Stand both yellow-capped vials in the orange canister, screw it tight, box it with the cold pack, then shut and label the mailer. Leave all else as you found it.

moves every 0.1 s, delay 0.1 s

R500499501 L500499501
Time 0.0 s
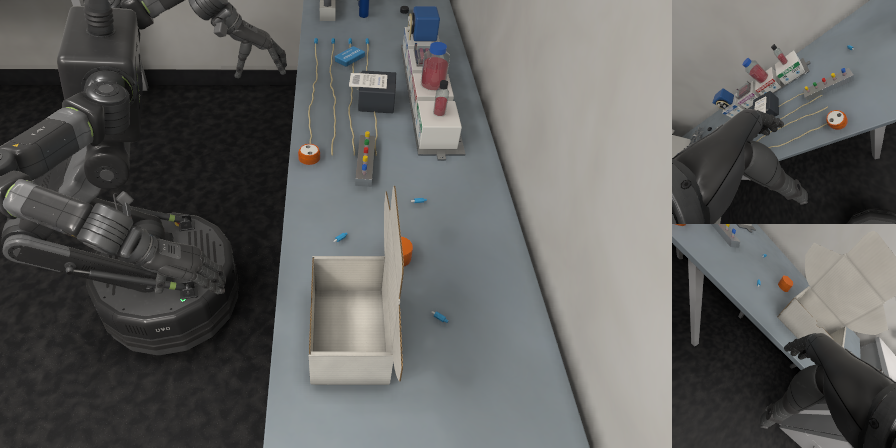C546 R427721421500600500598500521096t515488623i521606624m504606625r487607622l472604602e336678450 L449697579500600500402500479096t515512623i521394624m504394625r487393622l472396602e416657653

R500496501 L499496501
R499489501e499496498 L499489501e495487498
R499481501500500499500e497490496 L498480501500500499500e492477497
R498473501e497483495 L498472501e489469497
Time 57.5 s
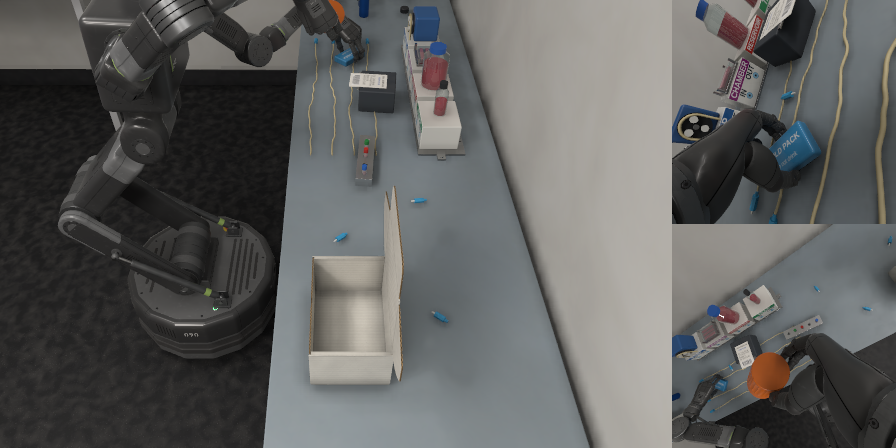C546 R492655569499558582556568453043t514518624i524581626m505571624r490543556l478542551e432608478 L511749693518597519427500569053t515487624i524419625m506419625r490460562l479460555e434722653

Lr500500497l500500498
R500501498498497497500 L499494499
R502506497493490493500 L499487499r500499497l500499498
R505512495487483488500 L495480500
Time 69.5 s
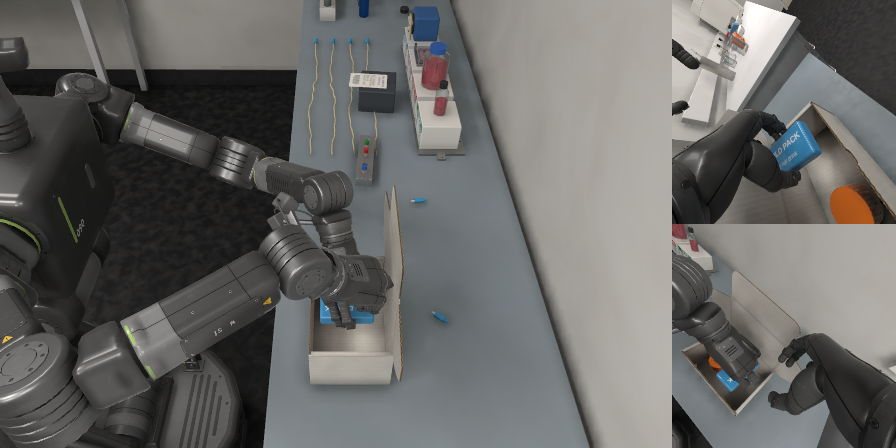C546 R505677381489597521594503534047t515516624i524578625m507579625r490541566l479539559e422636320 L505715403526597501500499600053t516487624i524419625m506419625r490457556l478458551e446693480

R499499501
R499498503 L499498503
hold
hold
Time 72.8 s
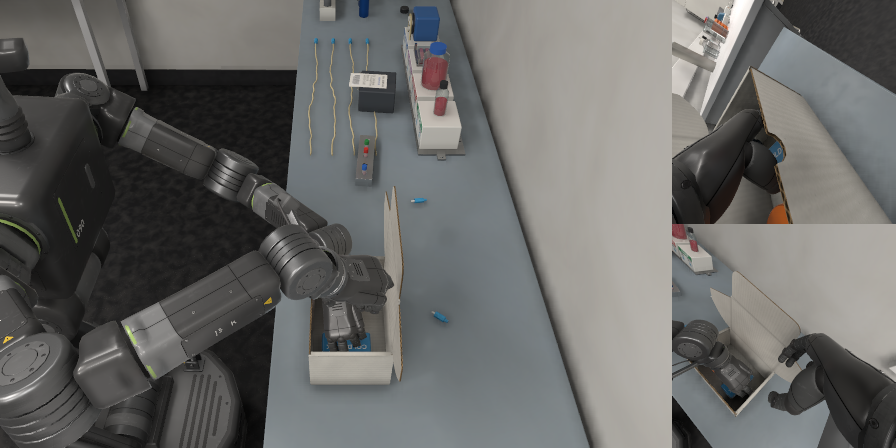C546 R505677381489597521594503534047t515516624i524578625m507579625r490541566l479539559e422636320 L505748403526597501500499600069t515495624i524410625m507412625r490458560l478459554e441703482

Li500501500r500501505
Li500502500r500500502l500499503
L499497501r500500502l501500502
L499494501r500500501
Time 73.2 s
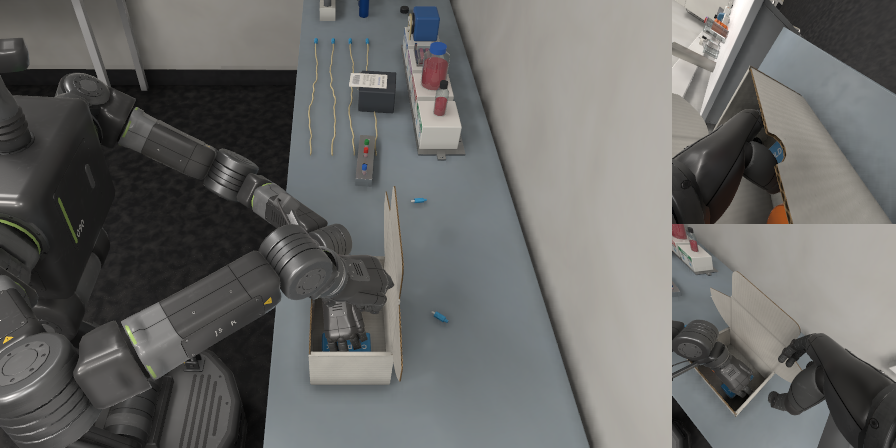C546 R505677381489597521594503534047t515516624i524578625m507579625r490541566l479539559e422636320 L505748403526597501500499600069t515495624i524410625m507412625r490460565l478461559e441703482

L499484501i500501500
L499473501
L500459501
L499449501
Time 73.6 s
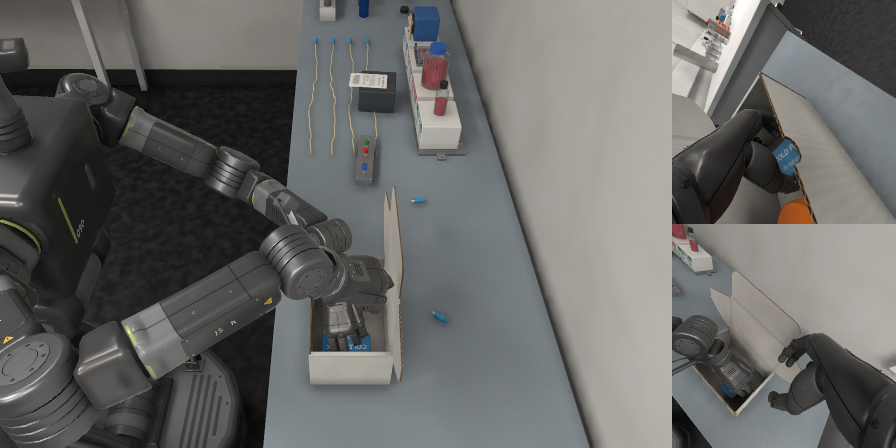C546 R505677381489597521594503534047t515516624i524578625m507579625r490541566l479539559e422636320 L505741403526597501500499600068t515495624i524411625m507412625r490460566l479461560e443700483

L499442501
L499447501
L499465501
L499485501
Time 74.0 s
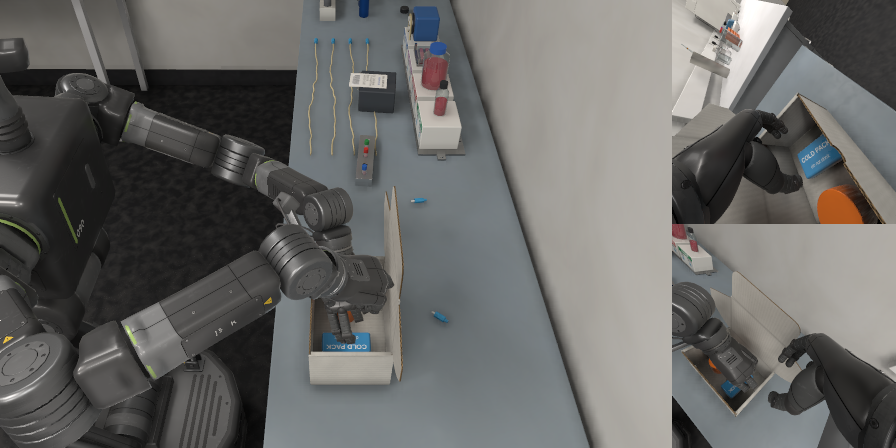C546 R505677381489597521594503534047t515516624i524578625m507579625r490541566l479539559e422636320 L505720403526597501500499600068t515495624i524411625m507412625r490460566l479461560e447691484

hold
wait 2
Li500499500
Lt500504500i499495500m499497500r500501505l500500501
Lt500510500i498489500m499491500r499499525l501502514
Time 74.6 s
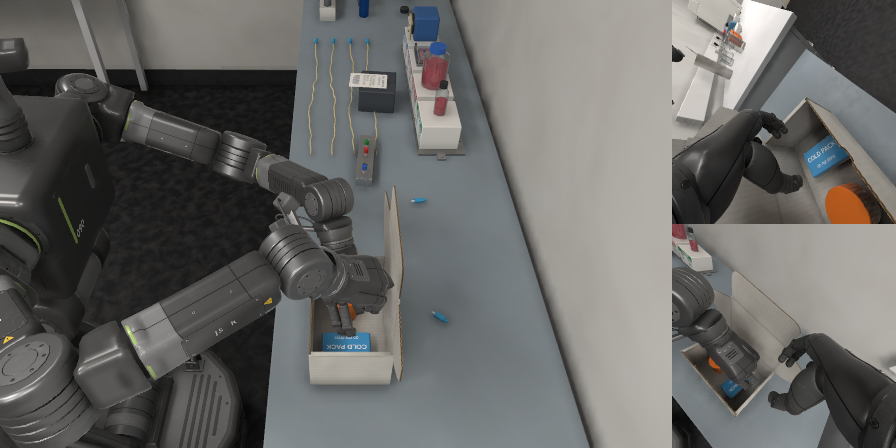C546 R505677381489597521594503534047t515516624i524578625m507579625r490541566l479539559e422636320 L505719403526597501500499600068t515495624i524411625m507412625r490460566l479461560e447691484

Lt500515499i498489500m498486500r498473550l499490537
Lt500513499i498489499m498486500r498442548l493459546
Lm499491500r499442527l491439527
Lr499460504l494447503
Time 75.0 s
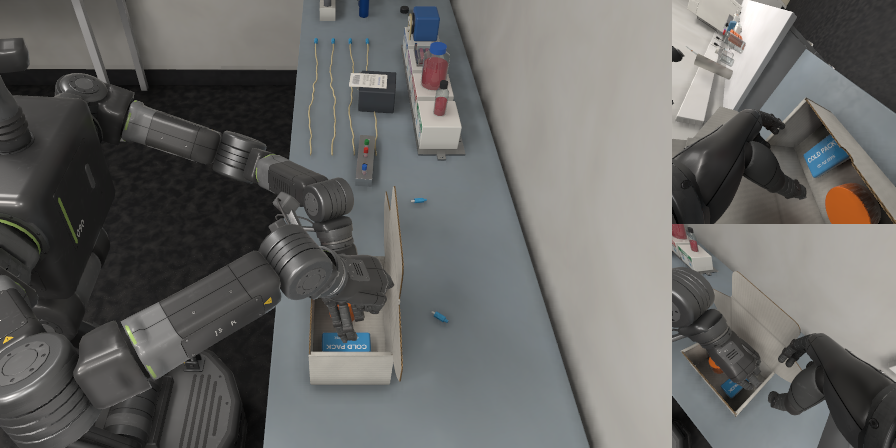C546 R505677381489597521594503534047t515516624i524578625m507579625r490541566l479539559e422636320 L505719403526597501500499600096t515510623i521396625m504396626r488421622l475437607e447691484

Lr500482498l499474494
Ll501490496
Rt500499500i500502500 Ll500496498
Rt500494501i500508502m500504501r500500503l500499501 Ll500498499
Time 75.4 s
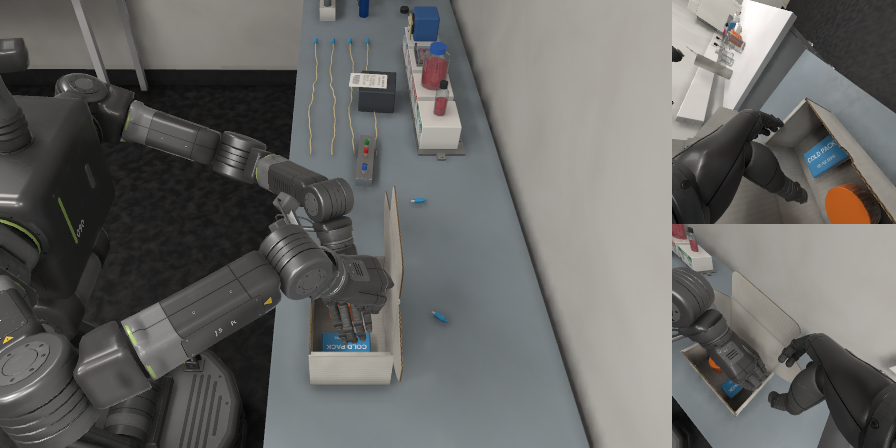C546 R505677381489597521594503534047t515516624i524578625m507579625r490541566l479539559e422636320 L505719403526597501500499600096t515512623i521394624m504394626r488394622l472397603e447691484

Rt500485501i499514501m499512501r499500523l501497512
Rt500481500i498521499m498519501r497523549l500507536
Rt500480498i497519497m498522499r496553551l495539546
Rt500486498m498516499r498564529l492565528
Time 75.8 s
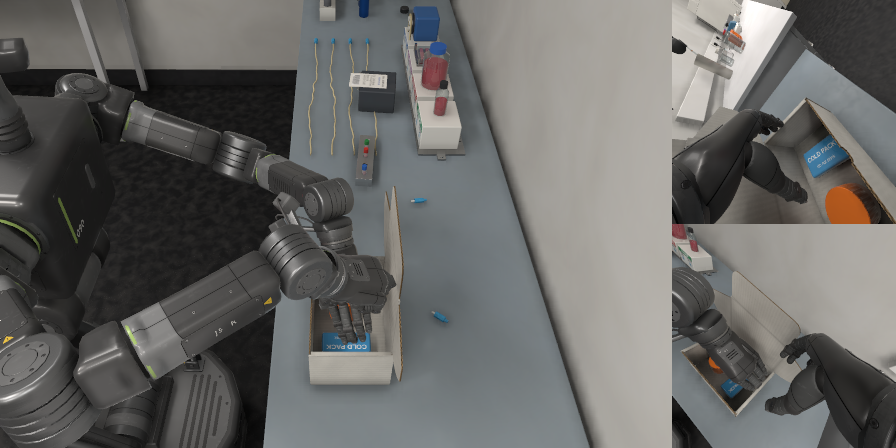C546 R505677381489597521594503534082t515499625i522598626m505594627r488550606l479539587e422636320 L505719403526597501500499600096t515512623i521394624m504394626r488393622l472395602e447691484

Ri499505499r500538507l494551508
Rt500497499r501516498l498528494
Rr500507498l500509496
Rr500506499l500505497
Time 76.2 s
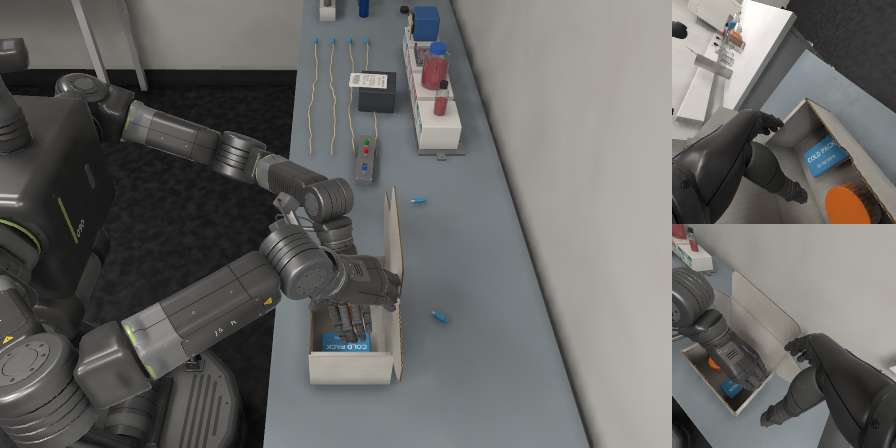C546 R505677381489597521594503534096t515488623i521606624m504606626r487602622l472601604e422636320 L505719403526597501500499600096t515512623i521394624m504394626r488393622l472395602e447691484

hold
hold
hold
R500505491504504498500t500505501i500496501m500499499r500499500l500498501 L498491514497495501500t500496501i500504501r500501500l500501500
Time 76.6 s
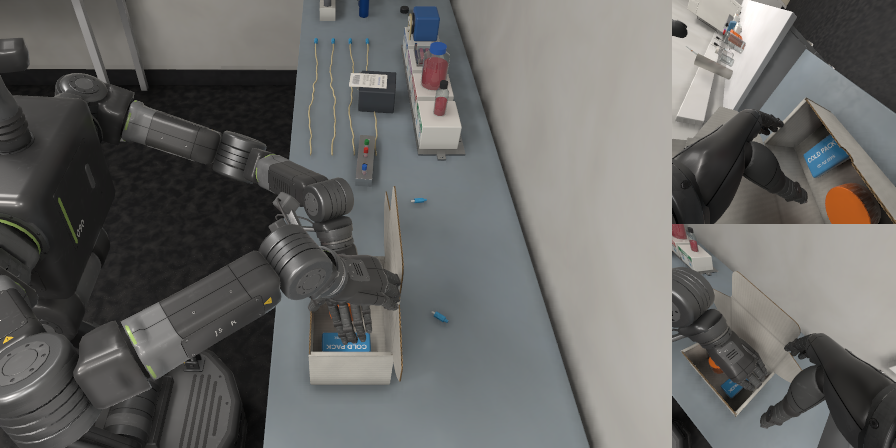C546 R505677381489597521594503534096t515488623i521606624m504606626r487607622l473602604e422636320 L505719403526597501500499600096t515512623i521394624m504394626r488393622l472395602e447691484

R503512479508509495500t500512501i500491501m500493499r500493500l500494503e486512483 L496483530493489503500t500488501i500509501m500506499r500507500l500505503
R512519469513515493500t500516501i500486501m500488500r500488500l500490505e482518479 L494474546489483505500t500484502i500514501m500511500r500512500l500508504
R521520467516518492500t500514500i500488500m500487500r500489500l500489503 L492468553486478507500t500486501i500512500m500512500r500511500
R530522468518520491500t500513500i500489500m500487500r500489500l500489502 L492464557484474509500t500488500i500511500m500512500r500511500l501507503e487510553
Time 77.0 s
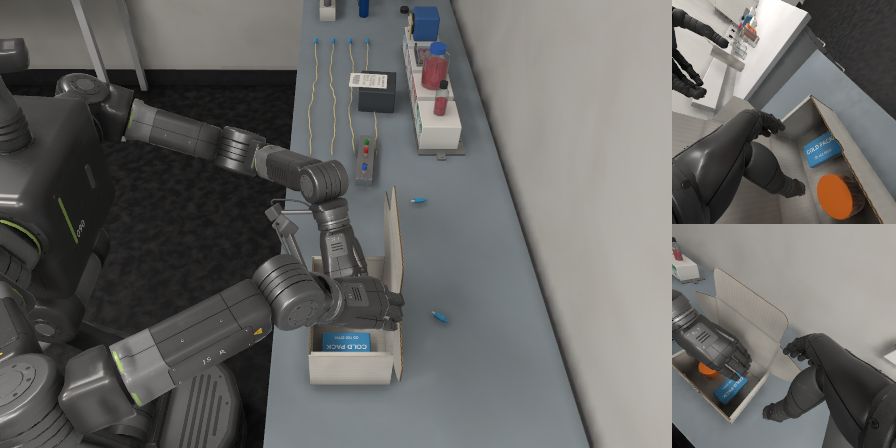C546 R508681374497595532597495524083t515499624i521596626m504599625r487600622l473594607e417640314 L504713413523597497486507599083t515501624i521405626m504400625r488400622l472400605e446694494

R533520472518520491500t500513500i500489500m500488500r500488500l500489500 L492464556483471510500t500490500i500511500m500512500r500512500l501507503
R530517479516518492500t500513500i500488500m500488500r500489500l500488500 L493464553482469510500t500489500i500511500m500512500r500511500l500511503
R523514485513514493500t500511500i500488500m500488500r500488500l500489500 L495466550481468511500t500490500i500511500m500512500r500512500l500514502
R513508492508509496500t500509500i500489500m500488500r500488500l500495500 L500469547480467511500t500491500i500511500m500512500r500512500l500512500
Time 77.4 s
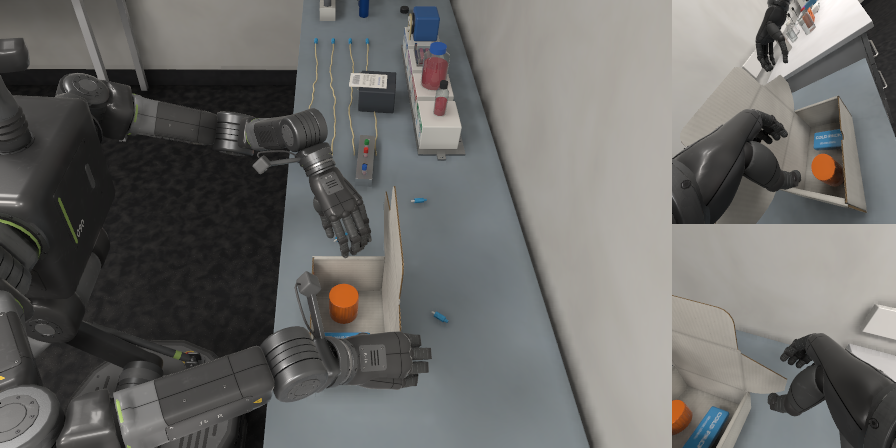C546 R523690363521582553598481491047t515517624i521579626m504581625r487583622l473576609e416650310 L500697436515596478444526578051t515485625i521421626m504418625r488417622l472413610e437700518

R504503497503504498500t500501500i500495500m500490500r500488500l500497500 L507475543480467511500t500492500i500505500m500511500r500512500l500510499
R500498501t500502500i500496500m500495500r500495500 L516483539480467511500t500498500i500504500m500505500r500505500l500504500
Rt500499500m500501500r500496500 L525490537480467511500m500501500r500503500l500505500
Rt501508499i500494499m500500499 L537498536480466511500t500496499i500505500m500501500
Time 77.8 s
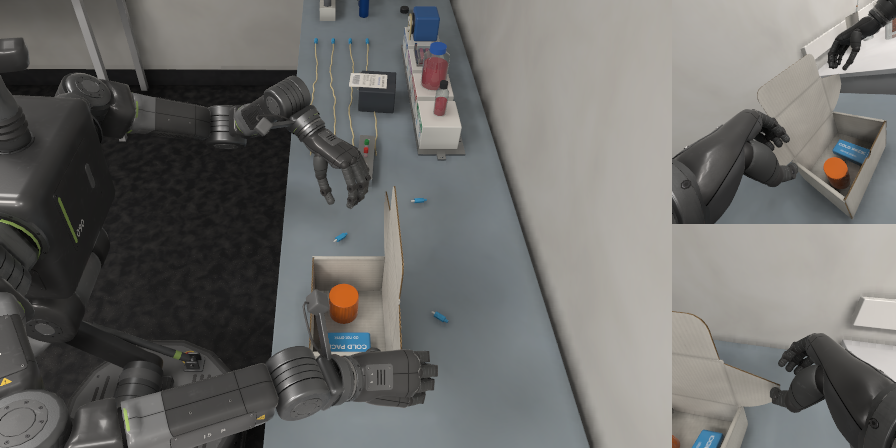C546 R525691361526579556597479485034t515522624i521571626m504570625r487571622l473572609e416650310 L503689451515591461415532542033t515477625i521429626m504429625r488429622l472425609e433702524

Rt500499500i500499500m501500500 L545504533482468510500t500498500i500501500l500501500
Rt500506499i500497499m500497500 L544509527485474508500t500495499i500502499l500501500
Rt499499501i500502501m500499501 L535509519489482505500t500501500i500499500
Rt500503500i501500500m500501500 L520506510494490502500t500501500
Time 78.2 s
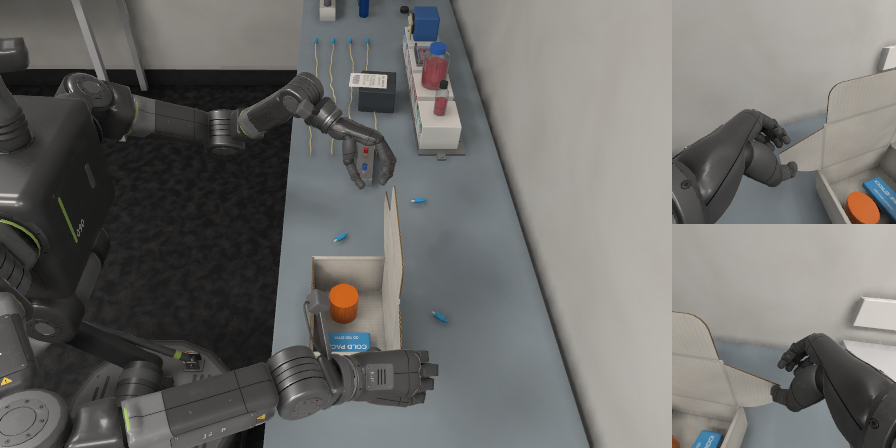C546 R525691361526579555597479485029t515525624i521567625m504570625r487570622l473572609e416650311 L520690463523581447403524495029t515475624i521432625m504430625r488430622l472427609e432705522

Rt500498500i500502500m500500501
Rt500498500m500499500
L498499500501500500500
L499499501
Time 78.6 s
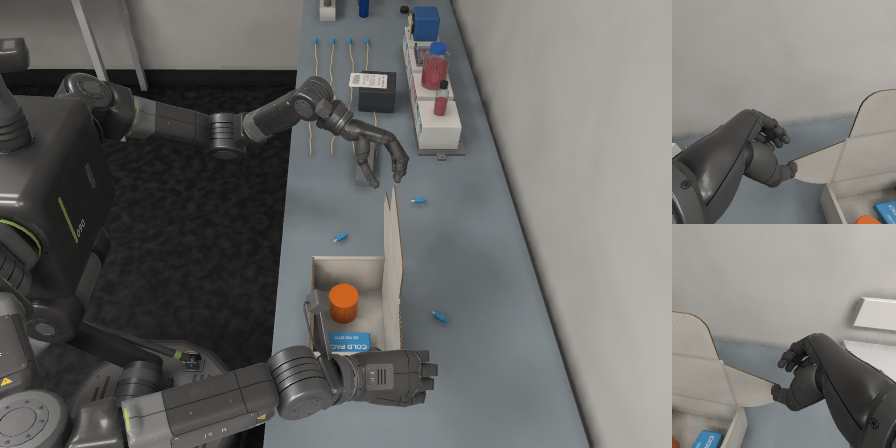C546 R525691361526579555597479485029t515525624i521568625m504570626r487570622l473572609e416650310 L525691466526579444404521485030t515476624i521431626m504430625r488430622l472428609e433706520

hold
R499504505t500501500i500501500r500497500l500497500 L499504497t500499500i500502500r500503500l500503500
R500513512t501506499i500498500m500498500 L499513490t501493499i500505499m500502499
R500520516t500502500i500499500l500498500e510500507 L500520486t500498500i500503500m500502500l500502500
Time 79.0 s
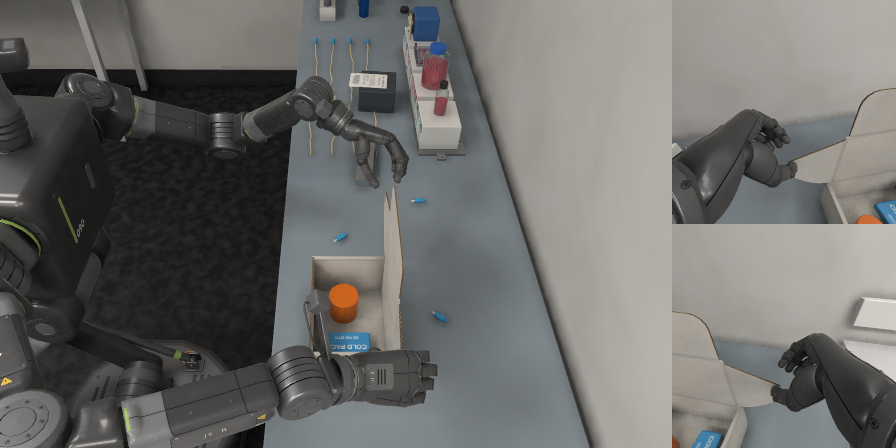C546 R525692362526579556597479485030t515524624i521569625m504569625r487569622l473571609e416650311 L525692466526579445403521485030t515476624i521431626m504430625r488430622l472429609e433706520

R500521516t500504500i500496500m500495500r500494500l500495500e510497508 L501521486t500496500i500505500m500505500r500505500l500505500
R500515513i500496500m500495500 L500516489t499497500i500504500r500505500l500505500
R500509508t500503500i500496500m500495500r500494500l500495500 L499510493i500505500m499505500r500506500l500505500
R499504504t500503500i500496500m500495500r500494500l500495500 L499504497t500497500i500505500m499505500r500506500l500506500
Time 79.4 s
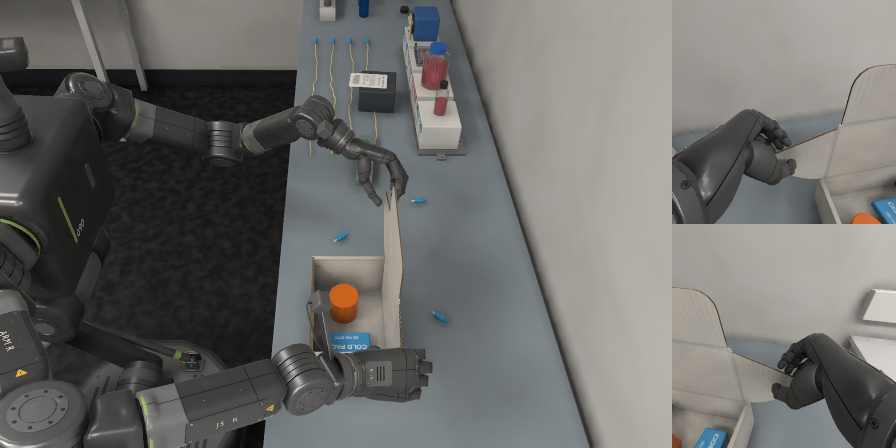C546 R526700368526579556597479485020t515529624i521565625m504564625r487562622l472565609e420650314 L526700460526579445403521485018t515470624i521438625m504435625r488437622l472435609e431710516

Rt500503500i500496500m500495500r500494500l500495500 Lt500497500i500505500m500505500r500506500l500505500
Rt500503500i500496500m500495500r500494500l500495500 Lt500497500i500506500m500505500r500506500l501506500
Rt500503500i500496500m500495500r500494500l500495500 Lt500496500i500505500m500505500r500506500l501506500
R496498502500502502500t500504500i500496500m500495500l500495500 L497499501499497501500i500506500m500505500r500506500l500506500
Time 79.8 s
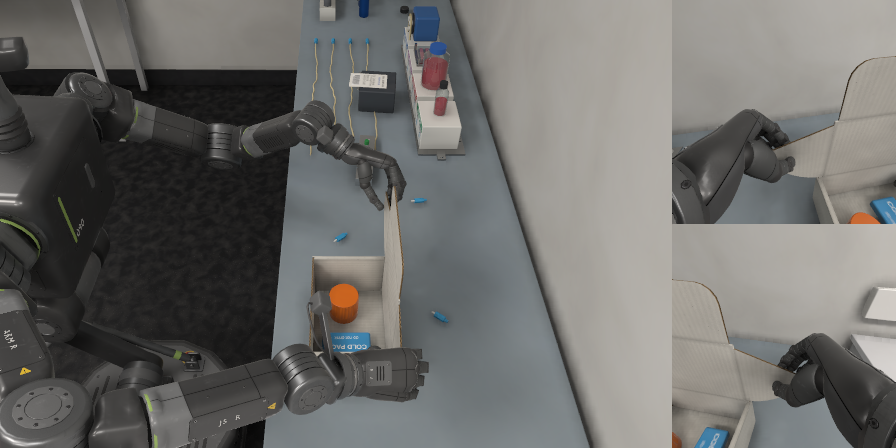C546 R526701368526579555597479485011t515533624i521560625m504558625r487555622l472559609e420650314 L526701459526579445403521485009t515467624i521444626m504441625r488444622l472442609e431710516

R492499503500507505500t500504500i500496500m500495500l500495500e498493500 L492499500499492504500t500496500m500505500
R488498504500512506500t500504500i500495500m500495500e495496497 L488498499499488506500t500496500m500505500r500501499
R485499504501516507500t500502500i500495500e495500496 L485498498499485508500t500496499i500504499m500501500r500502499l500504500
R481498507503522510500t500499500i500495500m500499500e497499498 L481498495497479511500t501489496i499507497m500501498r500503498
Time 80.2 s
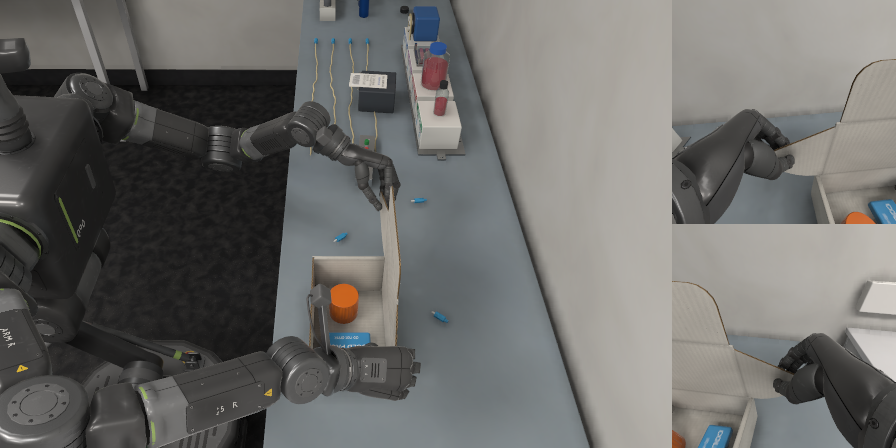C546 R523701369526581553596484477003t515536624i521556625m504552626r487553622l472554609e419648313 L523701459527580447404517476001t515464624i521448626m504447626r488447622l472447609e431711514

R477498511506528513500t500507498i500498499m500498498r501497499l500496500e502497502 L476499490495472513500t503481492i499511495m501503497r501505498
R475499515509533515500t502515495i500495497m500496497r501496498e508495507 L474500485492467515500t504480492e510501466
R476498519511535514500t503523492i500492496m500494497r501494497e514492513 L475498481489466514500i499510496m500505499r501506497l501501500e514492471
R477500525513535513500m501493497e520492518 L477500477487465513500i499512496e517486476
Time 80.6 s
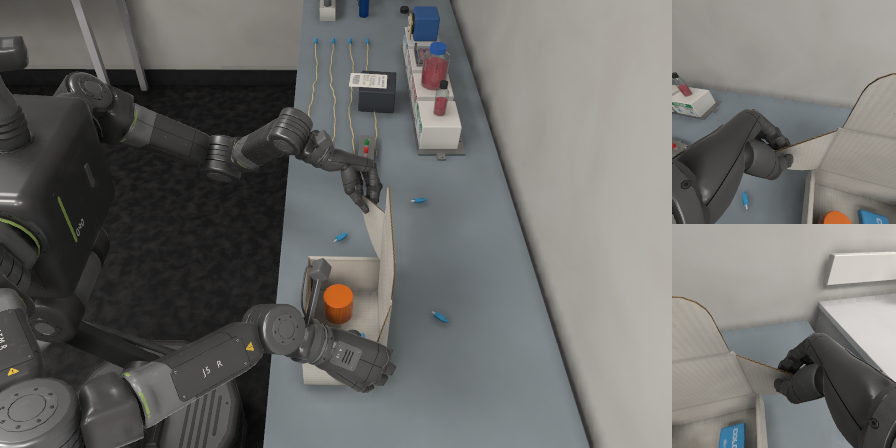C546 R516701371532581549583501444000t514537624i521551624m504552625r487553623l472550609e419647313 L515701456532581452417499444000t514462623i521450625m504447624r488446622l472450609e433712505

R481500528515535510500m501493497r500496498e522493522 L482500476485465511500i499513495m500504499r500503498e517482478
R486501531517535508500i498491496e525495525 L486501473484465508500t503481492r500502499e515482475
R490501531518534506500t503520492r500499500e525498527 L489502471483466506500e517477482
R493501531517531503500 L494502471483469503500t503479492m500502499r500501500e519467492
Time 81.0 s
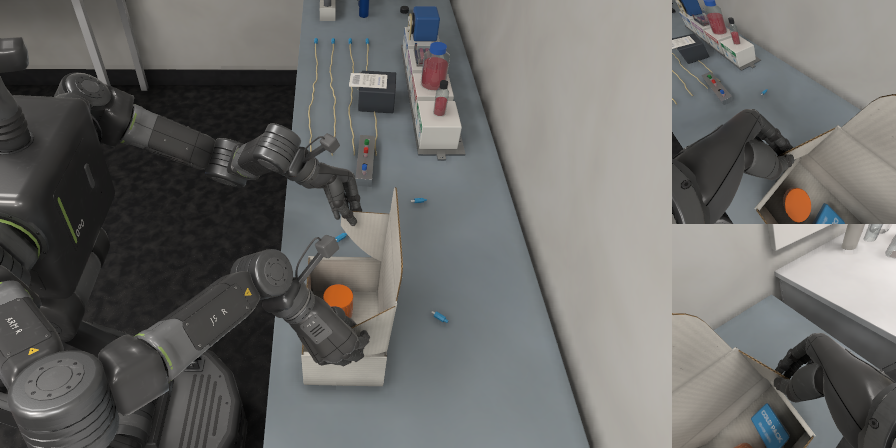C546 R509701381544577546546525415000t515538624i521552625m504552625r487551621l472549609e427645321 L508701446544577454455474414000t515463624i520450626m504449624r488449621l473451609e439706496

R496502529515526501500e522514522 L497502476485473501500e518466497
R499501520510515500500e514518512 L499502486491485500500e510479498
L499501493495495500500m500506497e504493498
R499499506
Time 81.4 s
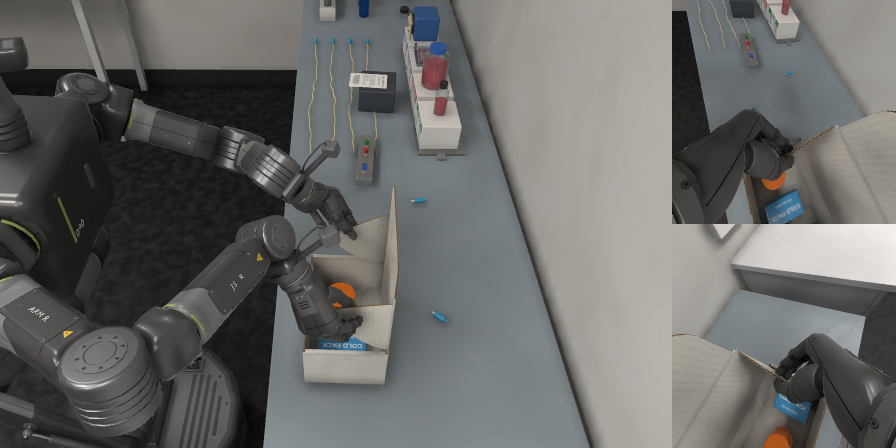C546 R508702389559571539512540409003t514536624i520553625m504555626r487553623l472549609e435649330 L508701438560570461489459409003t515464624i520448626m504445625r487448622l473451609e446695494

hold
hold
R495503508503498498500t504519493i500492497r501496498e500524495 L496502497498502498500t503482494i500513495m501506498r501502500
R490507508502499494500t503517495i500493498m500491497e498555490 L491507497499501494500t503484495i500511496m501505498r500501500
